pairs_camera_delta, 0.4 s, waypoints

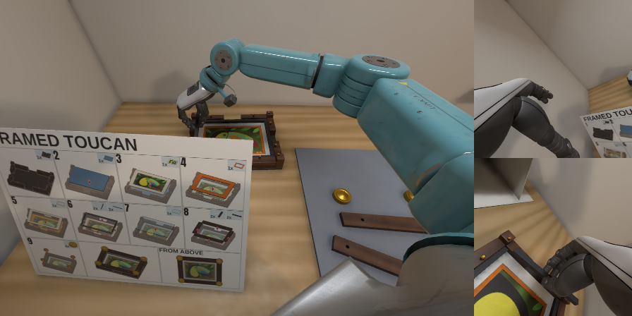R -122 -102 583, 0 55 84, -100 2 -2, 5, tips 16 36 124, 24 56 125, 6 56 125. L -297 -74 31, -15 42 89, 44 84 -32, 96, tips 15 12 123, 21 -106 124, 4 -106 125. Base. Head -28 49. Camera 458, 0 -66 -75

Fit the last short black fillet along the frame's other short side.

R: position x=-1 y=+17 z=+20 rotation rx=-0.5 ry=+0.4 rz=-0.3 grip=-5 thumb thumb_x=+1 thumb_y=+11 thumb_z=-3 index index_x=-1 index_y=-6 index_z=-2 middle middle_x=+0 middle_y=-6 middle_z=-3
